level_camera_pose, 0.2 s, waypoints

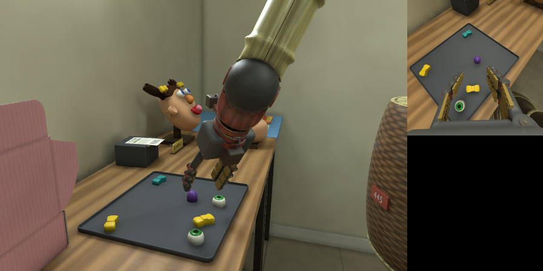R 1 265 608, -26 80 55, 90 -1 43, 62. Camera 360, 0 26 97, 100 0 0
R500566402474580555590499543062

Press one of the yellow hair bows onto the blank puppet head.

R501571394473581552589500546062
